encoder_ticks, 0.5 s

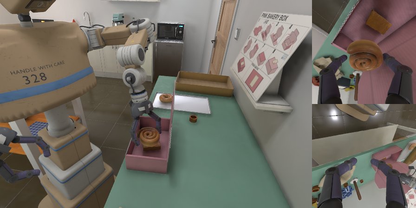R joints 103 61 -96 125 -59 13 52, 358 -209 190, 13 50 -85, -32 84 44, 33, tips 0 -26 146, 0 24 146. L joints 103 11 -110 86 -63 -3 60, 497 104 131, 32 -9 -94, 28 96 0, 88, tips 0 54 146, 0 -51 147. Torso joints 561. Base. Camera 789 -284 573, -48 71 -52, 82 57 2
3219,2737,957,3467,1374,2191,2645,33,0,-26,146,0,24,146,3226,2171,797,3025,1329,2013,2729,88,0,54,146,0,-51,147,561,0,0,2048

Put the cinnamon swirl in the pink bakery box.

3219,2738,957,3466,1374,2192,2644,33,0,-25,146,0,25,146,3213,2170,786,3001,1344,2003,2705,74,0,45,146,0,-38,147,561,0,0,2048
